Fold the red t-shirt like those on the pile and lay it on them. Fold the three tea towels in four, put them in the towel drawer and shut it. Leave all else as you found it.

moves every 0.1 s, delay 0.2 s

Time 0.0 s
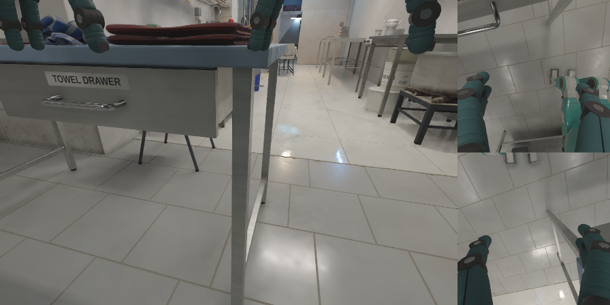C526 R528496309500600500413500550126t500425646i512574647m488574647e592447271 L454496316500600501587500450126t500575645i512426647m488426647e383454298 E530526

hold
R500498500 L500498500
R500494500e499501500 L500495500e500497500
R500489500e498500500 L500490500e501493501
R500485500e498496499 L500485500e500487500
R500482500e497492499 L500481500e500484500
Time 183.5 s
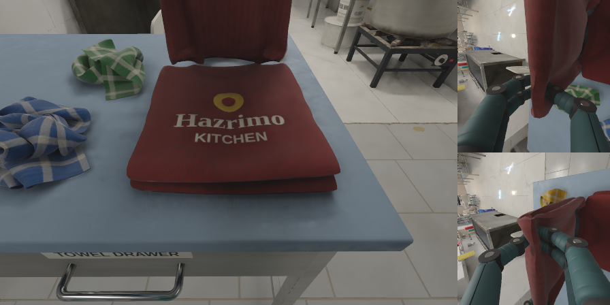C544 R523477369500569572503572431005t500489645i512510646m488512646e582443283 L480477368499569572503572431005t500519645i512497646m488497646e422453284 E500545

hold
hold
hold
hold
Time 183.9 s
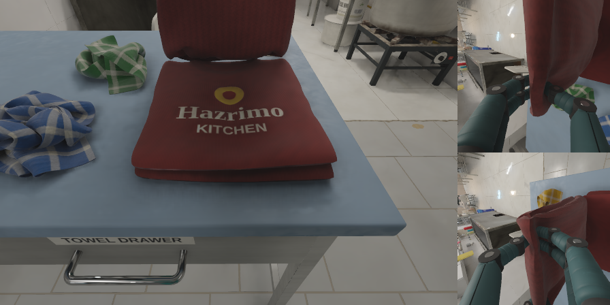C545 R523478369500570572503571430005t500489645i512510646m488512646e582443281 L480478368499570572502572430005t500519645i512497646m488497646e422453282 E500545

hold
hold
hold
L500499499
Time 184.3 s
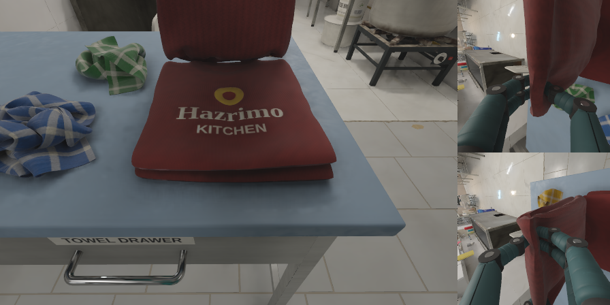C544 R523478369500570572502572430005t500489645i512510646m488512646e582443282 L480478368499569572503572431005t500519645i512497646m488497646e422453283 E500545

R500500499
hold
L500501501
hold
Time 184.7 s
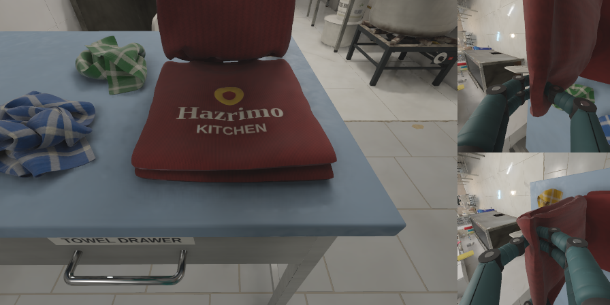C544 R523478369500570572503572430005t500489645i512510646m488512646e582443282 L480478368499569572502572431005t500519645i512497646m488497646e422453283 E500545

hold
R500499500
hold
hold
hold
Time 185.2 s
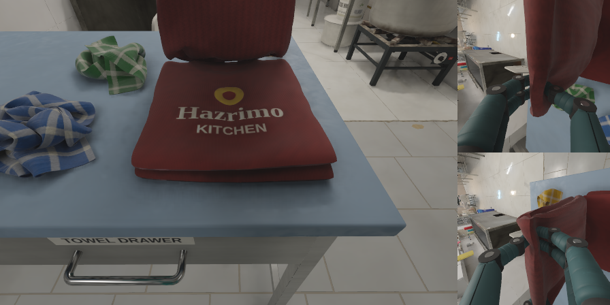C544 R523478369500570572502572430005t500489645i512510646m488512646e582443282 L480478368499569572503572431005t500519645i512497646m488497646e422453283 E500545

hold
R500503494 L500503493
R501507488499500500500 L500507487499500500500
R501509485498500500500 L500509485498500500500
R501509485498500500500 L500509486498500499500
R501509486 L500510486498500499500
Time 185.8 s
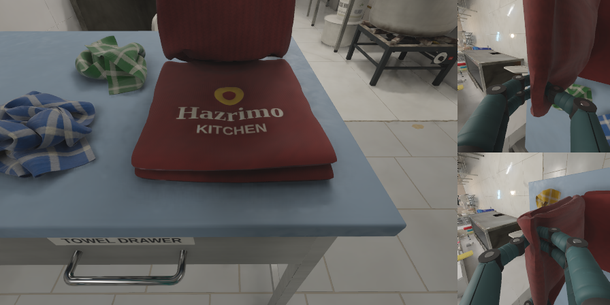C544 R523480366500570571502571430005t500489645i512510646m488512646e584443281 L480480365499570571502571430005t500519645i512497646m488497646e420454282 E500545

R501509486498500500500 L500510486498500500500
R501509486 L500509486498500500500
R500510486498500500500 L500509486498500500500
R501511485 L501510485
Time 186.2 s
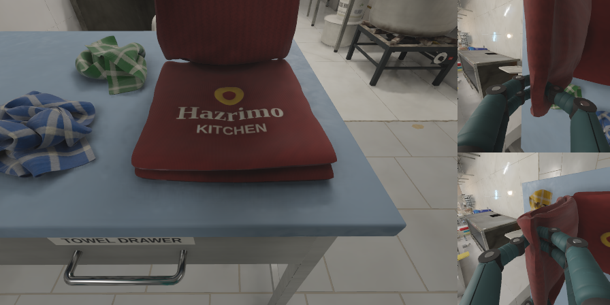C544 R523484359500572569502569428005t500489645i512510646m488512646e588445280 L481484358500572569502569428005t500519645i512497646m488497646e417456281 E500545

R501511485499500499500 L501512485499500500500
R501511485 L500513485
R500512485498500500500 L500512485498499500500
R500512485 L500511485
